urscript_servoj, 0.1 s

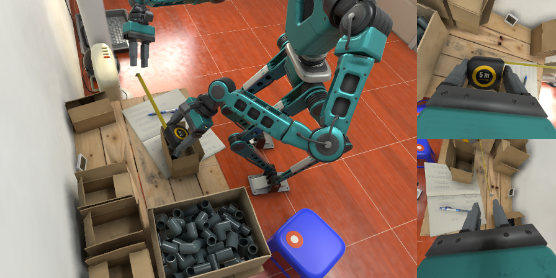R joints 55 8 -34 49 -105 75 -106, 608 -16 244, 9 74 -67, 83 31 46, 30. L joints 27 46 -42 109 -157 73 63, 513 260 192, 59 8 -80, 26 -96 10, 76. Torso joints 62. Camera 570 789 918, -17 -56 -81, -98 17 9
servoj([0.9588, 0.1342, -0.5881, 0.8502, -1.8333, 1.3089, -1.8443]) # right
rq_move(174) # right
servoj([0.4718, 0.7958, -0.7416, 1.9001, -2.7488, 1.2758, 1.0996]) # left
rq_move(48) # left
set_torso([0.062])

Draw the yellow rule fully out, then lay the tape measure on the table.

servoj([0.9618, 0.1629, -0.5800, 0.8703, -1.8187, 1.3335, -1.8440]) # right
servoj([0.5336, 0.8143, -0.7097, 1.7763, -2.6047, 1.2800, 1.0050]) # left
rq_move(75) # left
